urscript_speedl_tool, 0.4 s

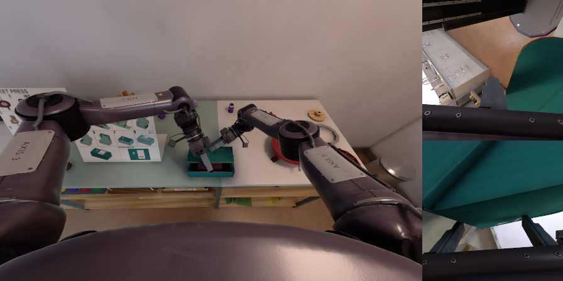R 5 604 389, -82 39 -41, 0 -72 -69, 96. L -7 501 229, 42 64 -65, 1 71 70, 0. Base. Head 0 54. Camera 701, 0 81 58, 100 0 0

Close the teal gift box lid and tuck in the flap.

speedl(in_tool([-0.001, 0.002, 0.016, 0.12, 0.04, -0.20]), a=5) # right
rq_move(32) # right
speedl(in_tool([0.016, 0.038, 0.017, -0.01, -0.03, -0.03]), a=5) # left
rq_move(255) # left
set_base([0.000, 0.000, 0.000])
set_head([0.00, 0.00])
